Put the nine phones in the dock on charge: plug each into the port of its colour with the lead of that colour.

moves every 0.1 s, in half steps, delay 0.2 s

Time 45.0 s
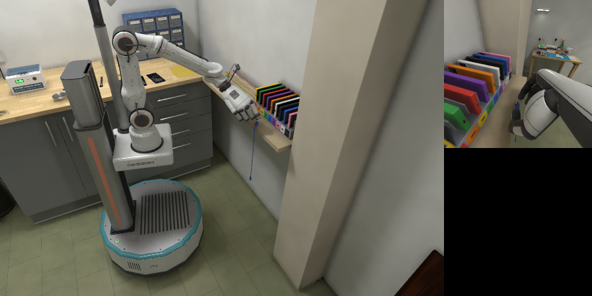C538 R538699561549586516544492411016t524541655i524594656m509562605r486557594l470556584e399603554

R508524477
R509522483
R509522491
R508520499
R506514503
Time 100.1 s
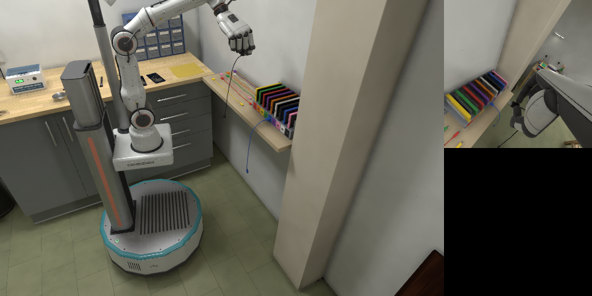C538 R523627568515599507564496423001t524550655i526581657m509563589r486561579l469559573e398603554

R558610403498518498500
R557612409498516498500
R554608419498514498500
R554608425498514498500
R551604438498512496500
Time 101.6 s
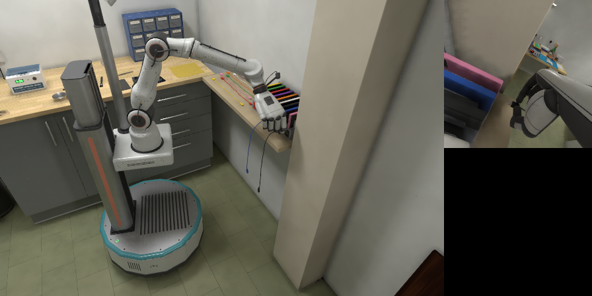C538 R561698526516599503539496408001t524550655i526581657m509563589r486562579l469559573e433609553

R502510502
hold
hold
hold
hold
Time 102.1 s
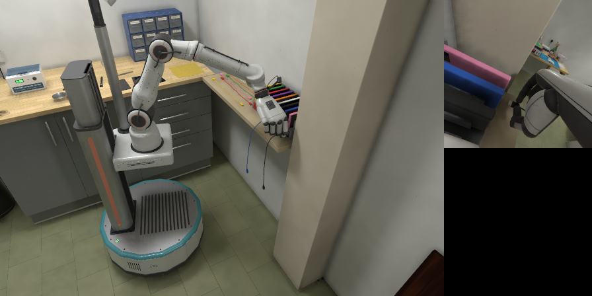C538 R563703526517598503539496408001t524550655i526581657m509563589r486562579l469559573e436611554

hold
hold
hold
R498498502
hold
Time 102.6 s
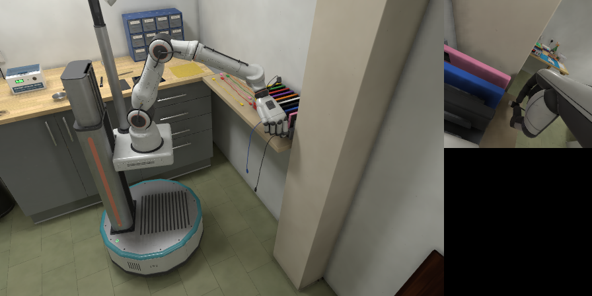C538 R563703526517598503539496408001t524550655i526581657m509563589r486562579l469559573e436611554

hold
hold
hold
hold
hold
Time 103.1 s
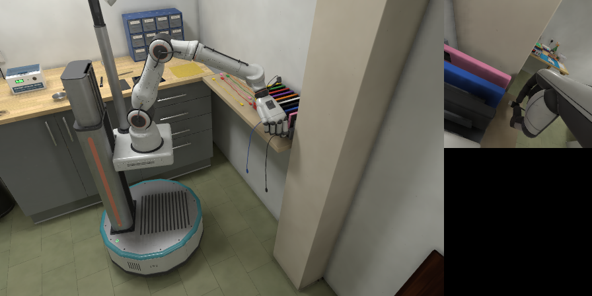C538 R563703527517598503539496408001t524550655i526581657m509563589r486562579l469559573e436611554

hold
hold
hold
hold
hold
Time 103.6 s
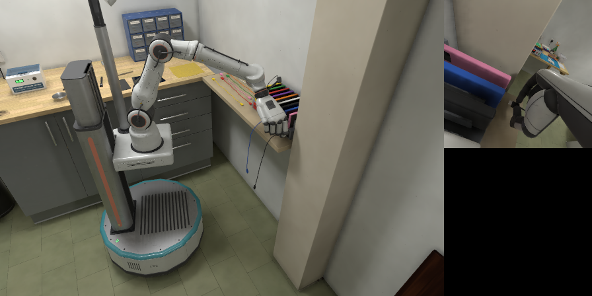C538 R563703527517598503539496408001t524550655i526581657m509563589r486562579l469559573e436611554

hold
hold
hold
hold
hold
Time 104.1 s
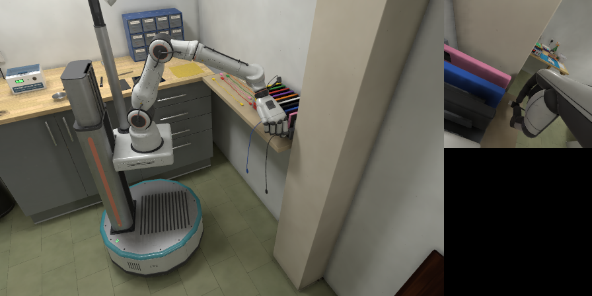C538 R563703527517598503539496408001t524550655i526581657m509563589r486562579l469559573e436611554

hold
Rt502512494
hold
hold
hold
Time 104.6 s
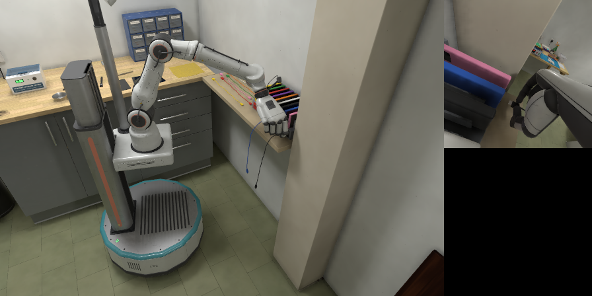C538 R563703527517598503539496408001t524550655i526581657m509563589r486562579l469559573e436611554

hold
hold
hold
hold
R502500502
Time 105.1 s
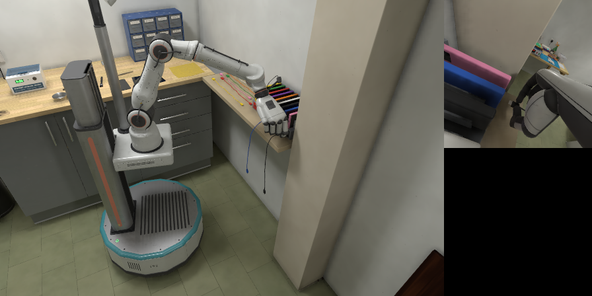C538 R563703527517598503539496408001t524550655i526581657m509563589r486562579l469559573e436611554

R508504505502500500500
R517508509
R519510510
R517508511
R513502507502502500500
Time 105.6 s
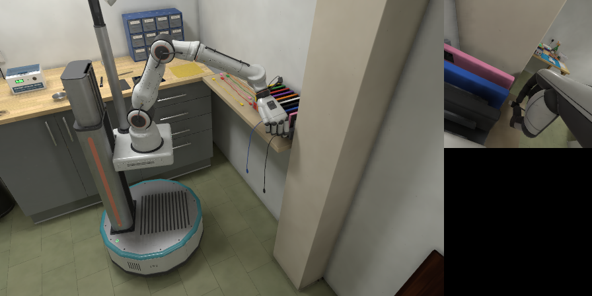C538 R565704528517598504539497408001t524550655i526581657m509563589r486562579l469559573e438612554

R508500505
R506498503
hold
hold
hold
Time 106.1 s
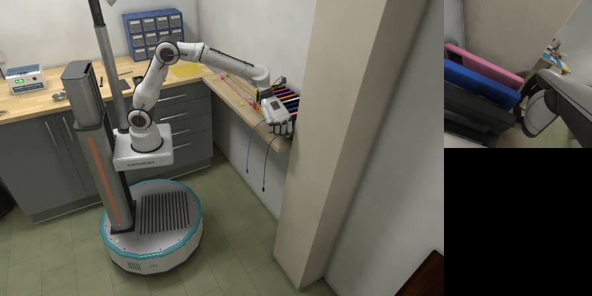C538 R569705530517599504538498408001t524550655i526581657m509563589r486562579l469559573e442614554

hold
hold
hold
hold
hold
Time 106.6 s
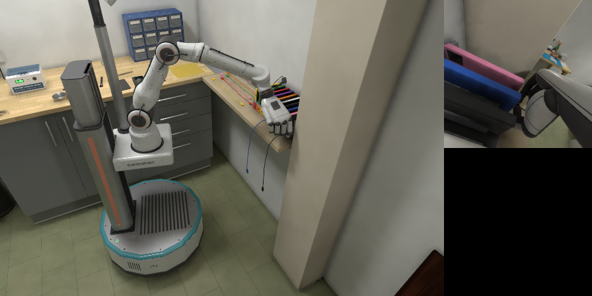C538 R569705530517598505539498408001t524550655i526581657m509563589r486562579l469559573e442614554

R500498500
hold
hold
hold
hold
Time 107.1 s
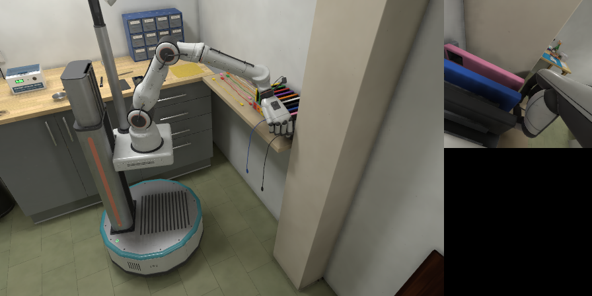C538 R569705530517598505539498408001t524550655i526581657m509563589r486562579l469559573e442614554

hold
Rt502517491i503485492r499500500
R500498502t502518490
Rt502519490i503483491
R500500502
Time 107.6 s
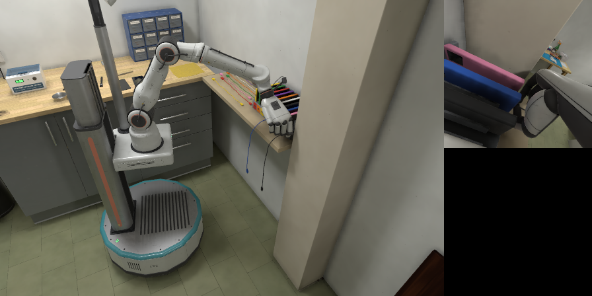C538 R569705530517598505539498408001t524550655i526581657m509563589r486561579l469559573e442614554

R502498502
R502498504
hold
R502498504
hold
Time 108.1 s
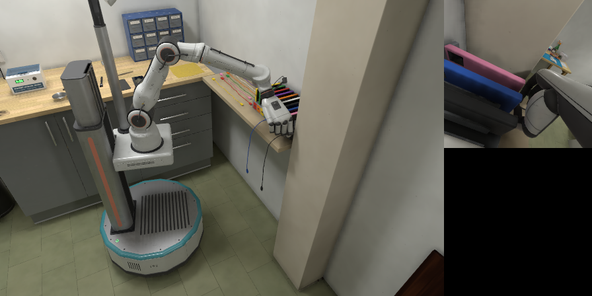C538 R569705530517598505538498408000t523551655i525582658m509563589r485561579l469559573e443614554

hold
hold
hold
hold
hold
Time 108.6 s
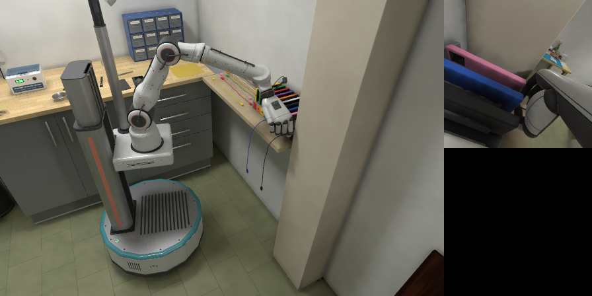C538 R570705531517598505538498408000t522551654i525582658m509563589r485561579l469559573e443614555

R500498502t506518491i504482489
hold
R502498504
R506498505
hold
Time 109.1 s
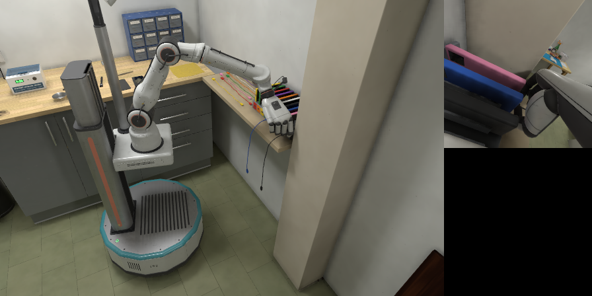C538 R570705530517598505538498408000t522552655i527582658m509563589r485561579l469559573e443614555

R502498504
R502498502500498500500
hold
hold
R498498500500500500500
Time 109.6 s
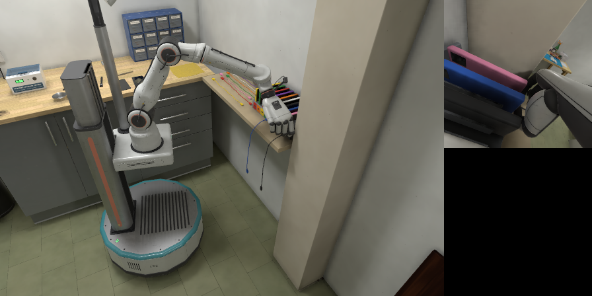C538 R570705531517598505538498408000t523552655i527582658m509563589r485561579l469559573e444614555

hold
hold
R500498500
R498498500500500500500
hold
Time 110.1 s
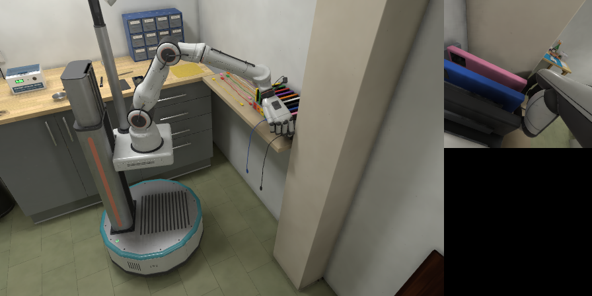C538 R570705531517598505538498407000t523551655i527582658m509563589r485561579l469559573e443614555

hold
hold
Rt505516492
R500498500t502508496i500491495
R500498502500498500500t500499500i500501500
R502498502
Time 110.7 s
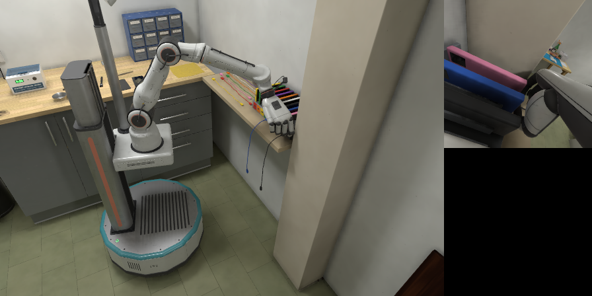C538 R570705531518598505538498407000t524551655i527582658m509563589r485561579l469559573e443614555

Rt501498500i501502500r501500500l499500500
R500498500498498502500t500497500i500503500
Rt500496500i500505500
R500498500500498500500t500495500i499508499m500499506r500498506l500500503
Ri498508499m500499508r499498505l502497507
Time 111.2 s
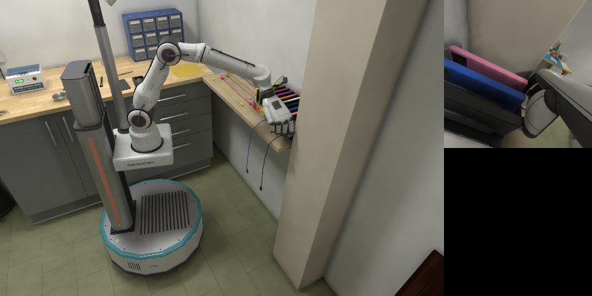C538 R571705531517598504538497408003t524549655i527583658m509563589r486561580l468559573e444614555

Rt501498500i498507499m500501510r499497510l502498505
Ri498503499m499500509l502498507
Rm499499507r500499507l501499506
Ri499499500m500499505r500500503l501498504
R496498500i500497500r500500503l501500502
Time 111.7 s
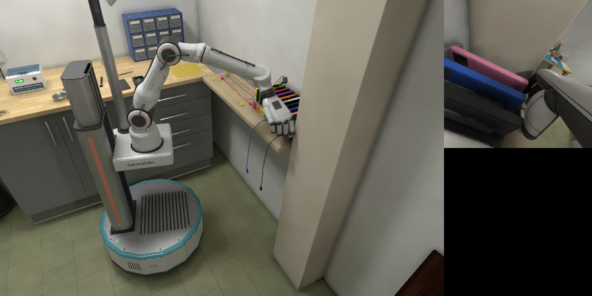C538 R571705531517598505539497408012t524545655i524592656m509563602r486558590l469556581e444614555

Ri500496500l501500501
hold
Ri500498500
R496496498
R492492497
R485492493
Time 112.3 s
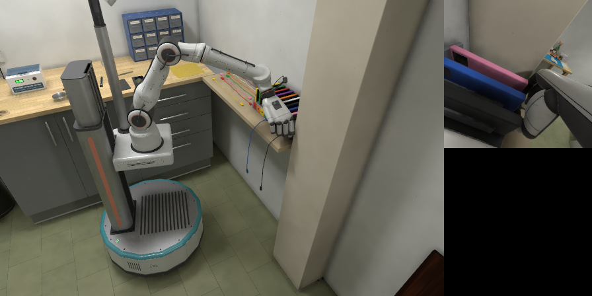C538 R571705531517598505539497408010t524545655i525589656m509562605r486558594l470555584e443614555

R477494490502498500500
R475498488
R479500488502500500500
R485502493
hold
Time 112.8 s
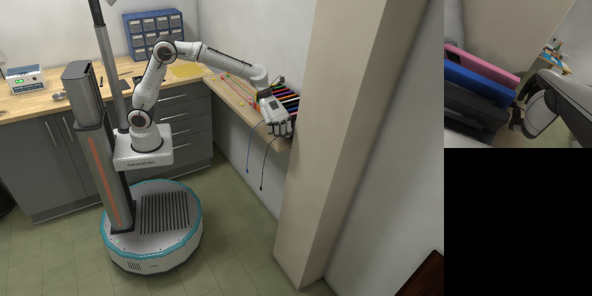C538 R567704529517598506540498408009t524545655i525589656m509562605r486558594l470555584e439612554

hold
hold
R496502500
R496506498
R496508498
R496508498
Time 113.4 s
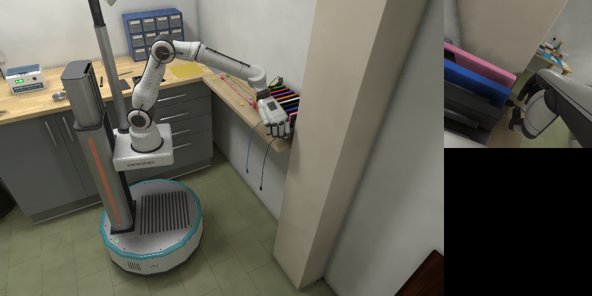C538 R565705528517598506540499408009t524545655i525589656m509562605r486558594l470555584e438612554

hold
hold
hold
Rt500504500i501495500
hold
hold
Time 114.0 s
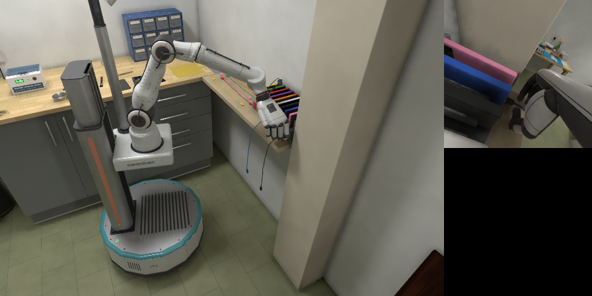C538 R565707528517598506540499408009t524545655i525589656m509562605r486558594l470555584e438612554

Rt500503500i500495500
Ri500495500
Rt500503500i500495500
Rt500503500i501495500
Rt500504500i501495500
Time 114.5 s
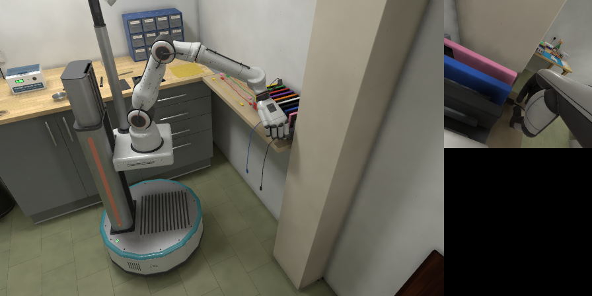C538 R565707528517598506540499408001t524550655i526582657m509562605r486558594l470555584e438612554

Rt500504500i501495500
Rt500504500i500496500
Rt500504499i500495499
Rt500505500i500495499
hold
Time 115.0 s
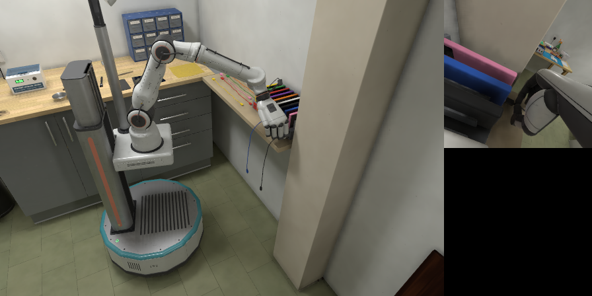C538 R565707528517598506540499408000t524555655i527575657m509562605r486558594l470555584e438612554

Rt500500499i500499499
Rt501504497i501495497m500500499r500500499l500500499
R502496500t501506496i502493496m500499495r500500496l501500496
R504494502
R508494505t501507497i501493496m500500495r500500496l501501496
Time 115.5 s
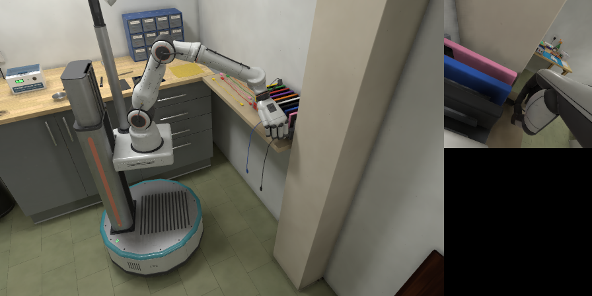C538 R565707528517598506540499408000t524556655i527574657m509562605r486558594l470555584e438612554

R513496507t502508496i501492495m500500495r500500496l501501496
R513498509t502509496i501491495r500501496
R513498509t502510495i502490494m500500496r500501496l500501497
R515498509t502511495i502489494m500500496r500501496l500501497
R513500509m500500496r500501496l500501497
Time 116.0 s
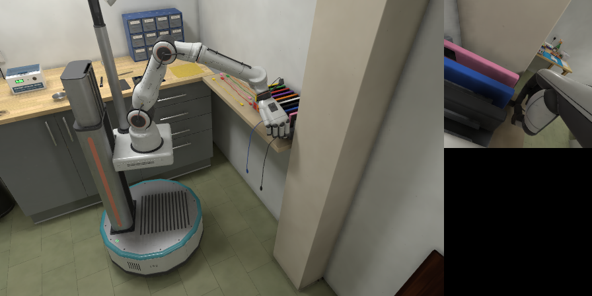C538 R566706529517598506539499408000t523556655i526574658m509562597r486558587l470556578e440612554

R509500507m500500496r500501496l500501497
Rm500501497r499501497
hold
R509500507500498500500m500502498r499502498l500501499
hold
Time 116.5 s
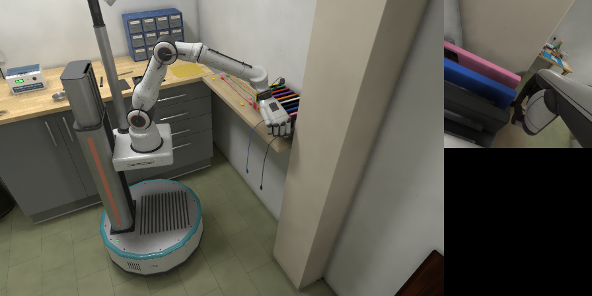C538 R567706529517598506539499408000t523556655i526574658m510562591r486559581l469558573e441613554

hold
R498502504t503509495i502491494m500500501r500501500
R490502501t502501498i500500497m500500503r500499502l501498505
R488500499t501491500i499510498m499499509r500497509l502497510
Rt500488501i498514499m499498509r500498507l501498507
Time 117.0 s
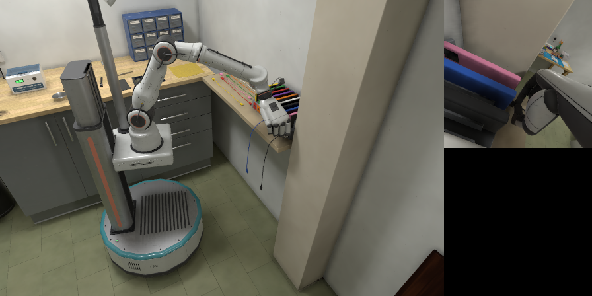C538 R567706529518598506540499408000t523556655i526574658m510564589r485561580l469559572e440612554

R496494500t500489501m499499507r500499505
R498492500i499506501m500500503r500500503l500500502
R496486498t500499499m500500503
R494484498m500500503r500500503l500500502
R490482497t500497500i500503500m500500503r500500503l501500502
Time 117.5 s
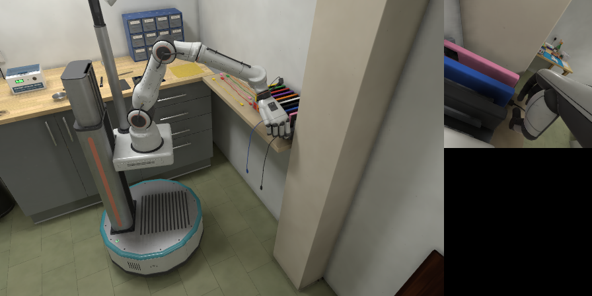C538 R566705529517598506540499408009t524545655i525588656m509562599r486558588l469556581e439612554

R484484497498498500500t500497500m500500503r500500503
R472480498496494500500m500500503
R460472503496490500500m500500503r500499502l500499501
R447464516496486500500r500499501
R438464531496484500500
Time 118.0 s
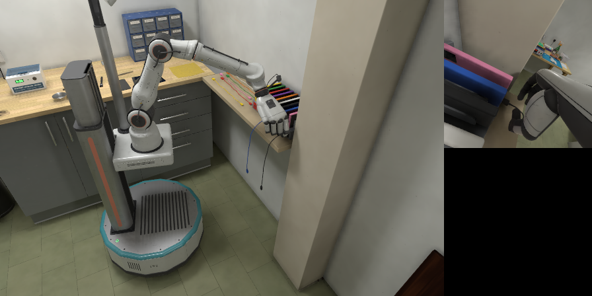C538 R562701529517598505542497409013t524542655i525591657m509562604r486558593l470556584e434610554

R432468556496480500500
R430474578498478500500l501500500
R428482602498478502500
R429488614500476502500
R430492620502476502500
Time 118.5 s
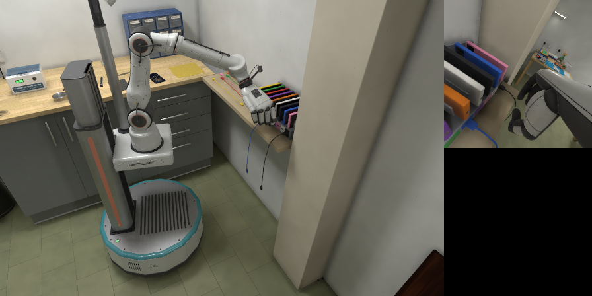C538 R546693540517598504556494417014t524542655i525592657m509562605r486557594l469555585e414604555

R428490622502476502500
R430490624502476504500
R430492624502474504500
R430492626502474504500
R430492624502474504500
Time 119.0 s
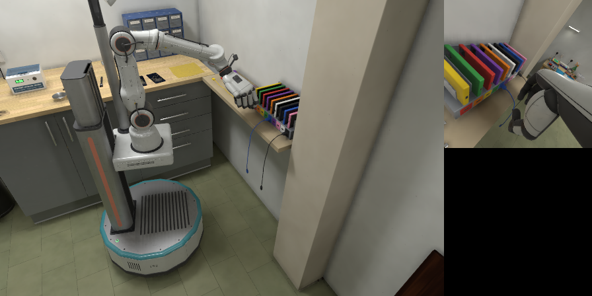C538 R526690571517598506572492431014t524542655i525592657m509562605r486557594l470555585e395603553

R434494622504472504500
R436496626504468504500
R442496631502462504500
R449498633502458504500
R455502632502452504500
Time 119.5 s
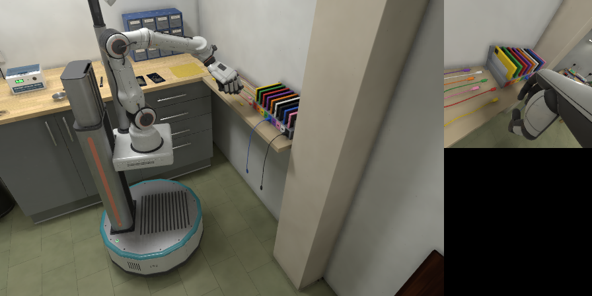C538 R507688604514599509587492452014t524542655i525592657m509562605r486557594l470555585e390604547

R459506634504450504500
R461506634504448504500
R461506638504446502500
R463508633504450502500
R465514631504454502500
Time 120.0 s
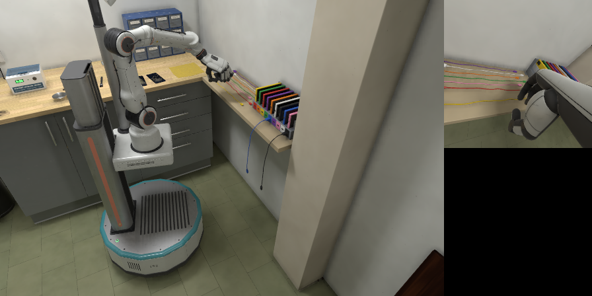C538 R494689640508599513599493492014t524542655i525592657m509562605r486557594l470555585e396603550

R470522627504458502500
R472530625504462502500
R477538612504470502500
R482540594506478502500
R488536569506484502500
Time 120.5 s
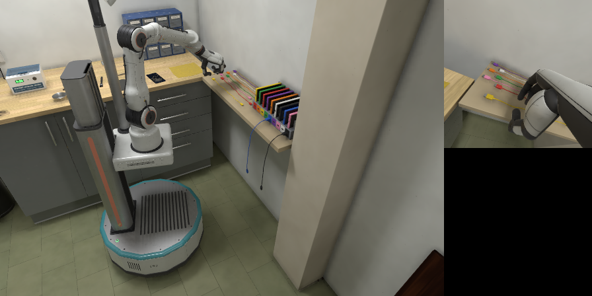C538 R484695675501599513594494533014t524542655i525592657m509562605r486557594l470555585e405603564

R492528547504488502500
R494520529
R499512512504498500500
R500504502
hold
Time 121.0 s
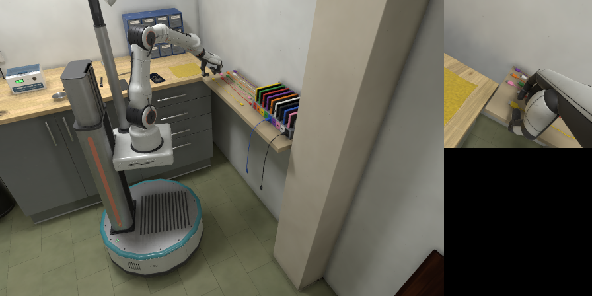C538 R480703692498599514589495546014t524542655i525592657m509562605r486557594l470555585e411606576

hold
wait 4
R502500498
hold
hold
hold
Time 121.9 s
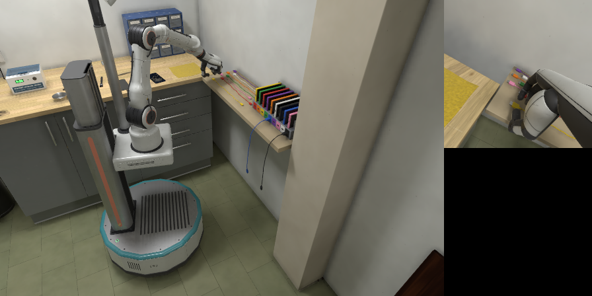C538 R480704692498599516589494546014t524542655i525592657m509562605r486557594l470555585e411606577

R506506496i500499500
R514514495t500503499i500496499m500500498r500500499l500500499
R518520497t500502500i500498500m499500500r500500501l500501500
R516520499500500500500t500503499i500498499m500500499r500500499l500500499
R510518497t501506498i501494498m500500497r500501497l501501497
